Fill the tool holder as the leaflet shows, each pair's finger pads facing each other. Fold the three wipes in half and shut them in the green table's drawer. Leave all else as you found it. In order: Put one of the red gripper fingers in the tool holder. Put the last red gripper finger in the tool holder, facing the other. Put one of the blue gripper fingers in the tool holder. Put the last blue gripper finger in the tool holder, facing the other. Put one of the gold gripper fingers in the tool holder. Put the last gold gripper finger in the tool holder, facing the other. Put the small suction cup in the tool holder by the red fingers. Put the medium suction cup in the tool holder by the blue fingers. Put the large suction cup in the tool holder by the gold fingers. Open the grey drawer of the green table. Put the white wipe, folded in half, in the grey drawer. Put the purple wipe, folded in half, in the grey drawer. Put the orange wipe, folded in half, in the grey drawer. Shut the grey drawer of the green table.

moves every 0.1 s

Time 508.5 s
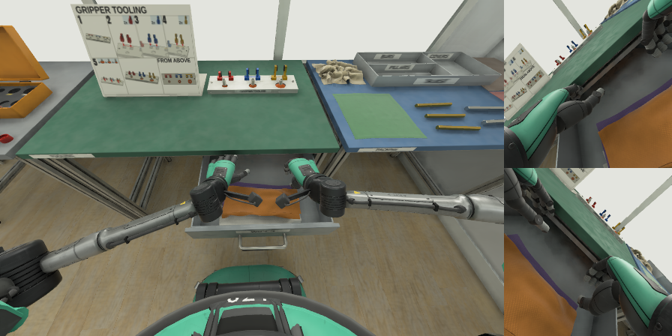C555 R534623324499596527479473594029t515525624i521569625m504569625r488569621l473571609e616553263 L483623322500596527491526404039t571426597i525371610m504373623r484384619l465404604e402585250 E497546

Lt489482486i501493494m501488490r499488491
Lt498500501i497507506m500498497r500496497l500495495
Lt498514510i493532520m499537511r500519509l500504503
Lt489528513i490566522m500577492r503562507l505540515
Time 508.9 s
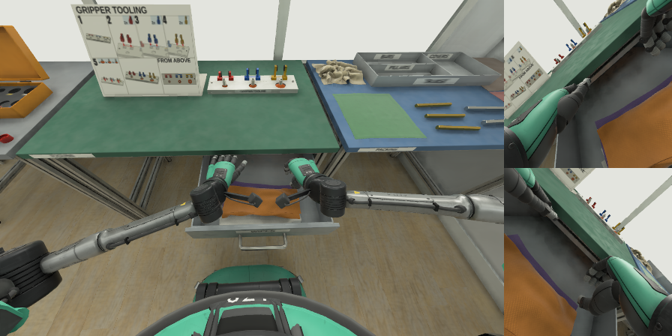C555 R534623324499596527479473594029t515525624i521569625m504569625r488569621l473571609e616553263 L483624321500597525492525404017t560399576i524368608m504367619r484369611l461381589e402585250 E497546

Lt477540508i495577513m502585460r506587473l514574497
R500500500 Lt468545498i499553502m503556453r506570451l515569470
Lt475532493i501525497r504530452l506540460
Lt486517494i500505499m500503490l505510474
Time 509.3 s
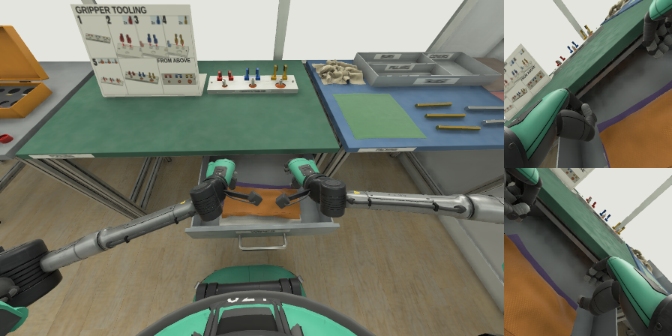C555 R534623324499596527479473594029t515525624i521569625m504569625r488569621l473571609e616553262 L483623322500596527491527404000t532444586i517445627m506456583r490459581l472458579e402584250 E497546

Lt495505497i500502499m500501494r500500492l504501492
Lt498502499i500503499m500500495l501500495
L499502502t497502499i500504499l501500496
L498505504i500504499
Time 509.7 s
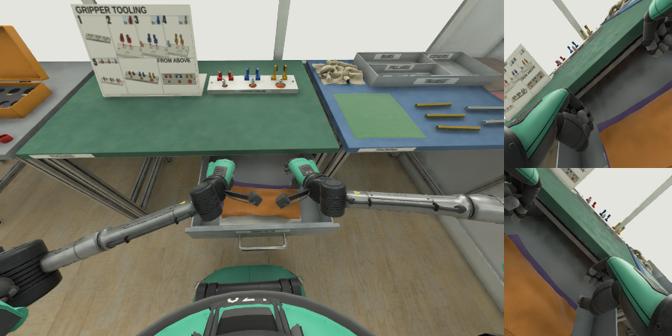C555 R534623324499596527479473594029t515525624i521569625m504569625r488569621l473571609e616553262 L483623322500596527491527404000t522455581i517450625m506457575r490460567l478461561e402584251 E497546

L497509506t499501499i500502499
L497511507l500500499e499499502
Re500497502 L497512507e499499502
L496512507i500498501e500500501
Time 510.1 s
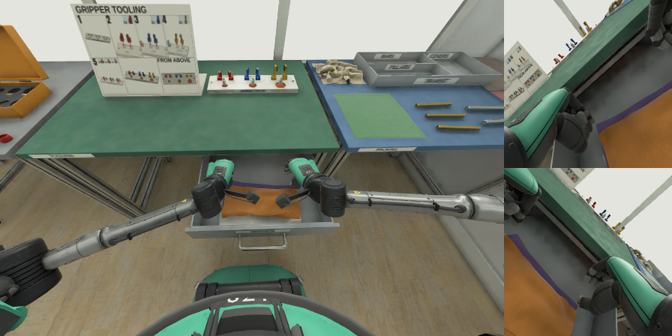C555 R534623323499596527479473594029t515525624i521569625m504569625r488569621l473571609e616553263 L481627325500596527491527404000t521456580i518454624m506457575r490460567l478462560e402584251 E497546

L496513507i500498501e501500500
L496513507
L496513507
L496513506
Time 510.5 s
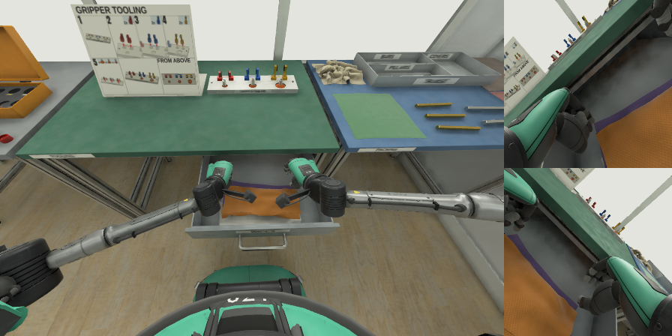C555 R534623324499596527479473594029t515525624i521569625m504569625r488569621l473571609e616553263 L480634328499596527491527404000t521456580i518452624m506457575r490460567l478462560e402585251 E497546

L497513505
L498513504
L498512503
L499508501
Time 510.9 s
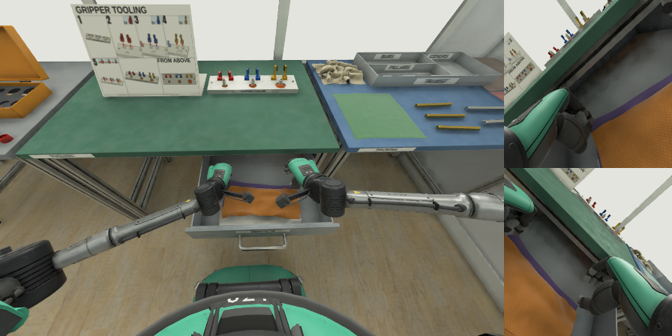C555 R534623324499596527479473594029t515525624i521569625m504569625r488569621l473571609e616553263 L479639330500596527491527404000t521456580i518452624m506457575r490460567l478462560e403586250 E497546

L500504500
hold
hold
hold
L500502500
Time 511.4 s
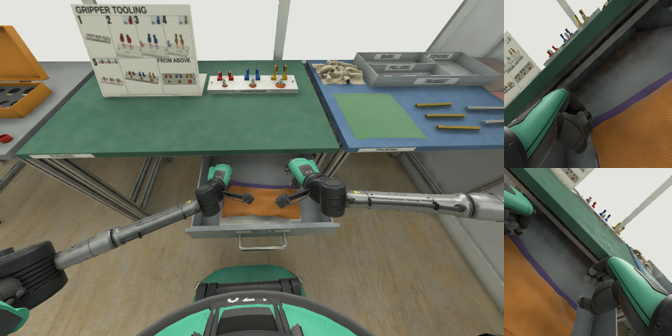C555 R534623324499596527479473594029t515525624i521569625m504569625r488569621l473571609e616553263 L479640330500596527491527404000t521456580i518452624m506457575r490460567l478462560e404586250 E497546

L500504500
hold
hold
hold
L500501500
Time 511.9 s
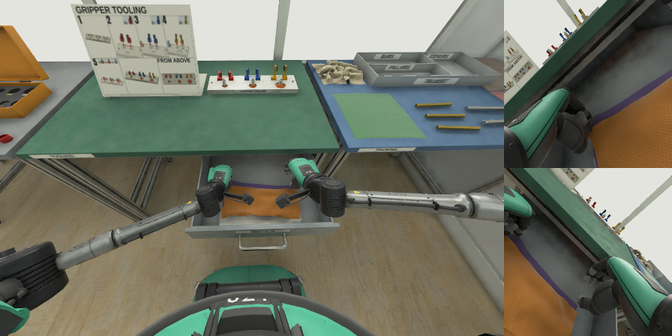C555 R534623324499596527479473594029t515525624i521569625m504569625r488569621l473571609e616553263 L479641330500596527491527404000t521456580i518452624m506457575r490460567l478462560e404586250 E497546

hold
L500501499
hold
hold
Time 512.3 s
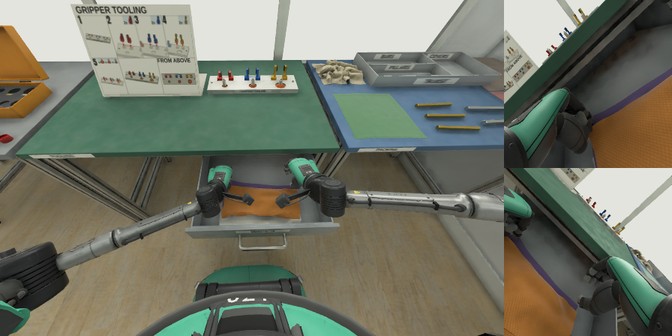C555 R534623324499596527479473594029t515525624i521569625m504569625r488569621l473571609e616553263 L479642330500596527491527404000t521456580i518452624m506457575r490460567l478462560e404586250 E497546

hold
L500501500
L500502500
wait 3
L499501500
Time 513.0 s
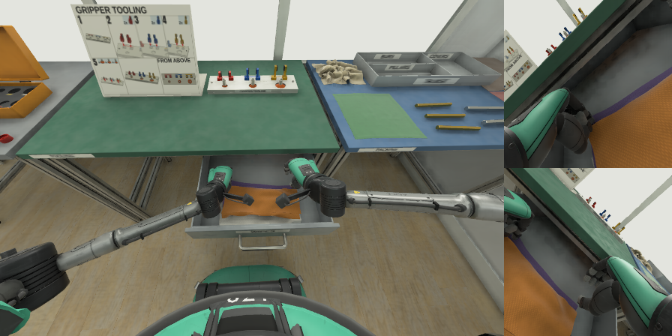C555 R534623324499596527479473594029t515525624i521569625m504569625r488569621l473571609e616553263 L479642330500596527491527404000t521456580i518452625m506457575r490460567l478462560e404587250 E497546

L499502500i499500500
hold
Li499499500
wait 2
L500501499i499498501
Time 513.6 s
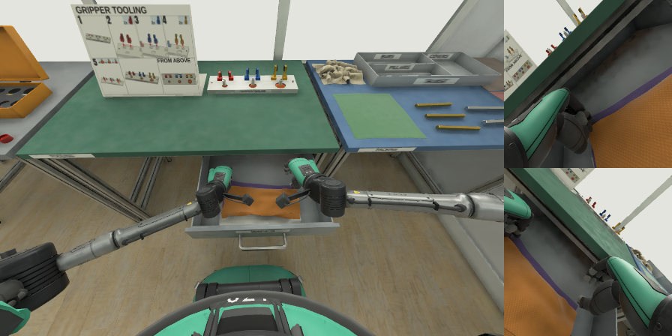C555 R534623324499596527479473594029t515525624i521569625m504569625r488569621l473571609e616553263 L479643330500596527491527404000t521456580i517454624m506457575r490460567l478462560e404587250 E497546

L500501498
L500501497i499497501
L500501497
L500501496
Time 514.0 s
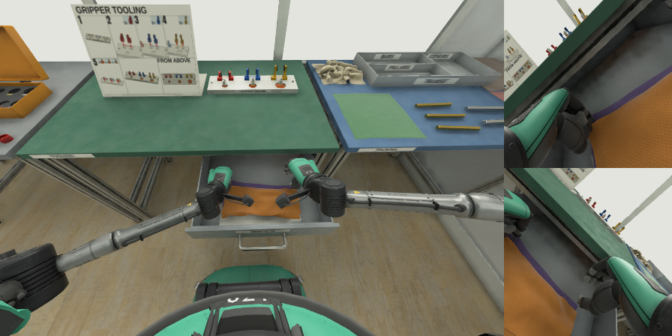C555 R534623324499596527479473594029t515525624i521569625m504569625r488569621l473571609e616553263 L479643330500596527491527404000t521456580i517450625m506457575r490460567l478462560e404587249 E497546

L500502496i500501500
L500502496
L500501496i500502499
L500501496i500503499
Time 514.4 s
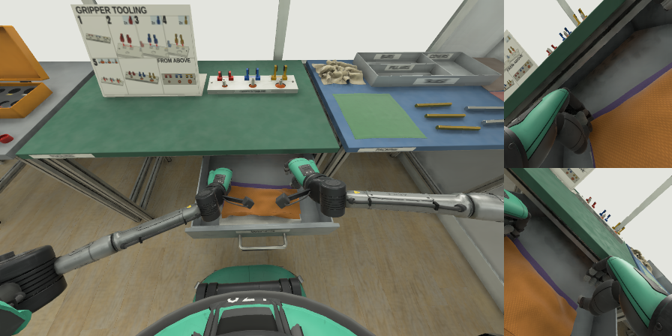C555 R534623324499596527479473594029t515525624i521569625m504569625r488569621l473571609e616553263 L479643328500596527492527404000t521456580i517450625m506457575r490460567l478462560e404587249 E497546

L499501497
L499501497
Li500502499
hold
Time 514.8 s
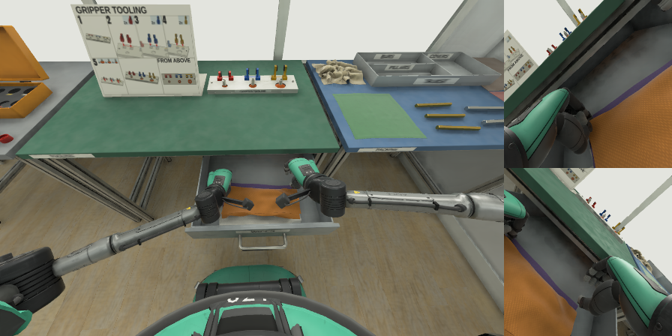C555 R534623324499596527479473594029t515525624i521569625m504569625r488569621l473571609e616553263 L479643327500596527492527404000t521456580i517452625m506457575r490460567l478462560e403587248 E497546

L500501499
Li500502499
Li500501500
Li500501500
hold
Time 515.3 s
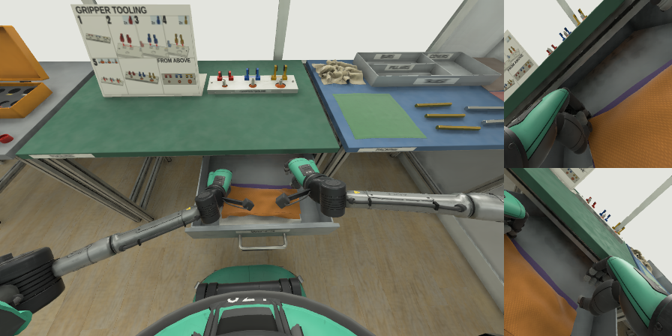C555 R534623324499596527479473594029t515525624i521569625m504569625r488569621l473571609e616553263 L479643327500596527492527404000t521456580i517453624m506457575r490460567l478462560e403587248 E497546

L500500500
L500498500
L500496501
L500493501i500499500
